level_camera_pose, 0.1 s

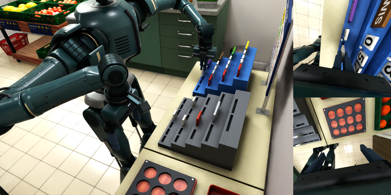R -104 473 437, 0 100 0, -45 0 -89, 110. L 247 657 1029, 0 100 0, 89 0 -45, 7. Base. Camera 756, -6 63 78, 100 10 0
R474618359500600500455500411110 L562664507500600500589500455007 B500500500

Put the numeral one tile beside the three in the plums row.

L562667508500600500589500455000
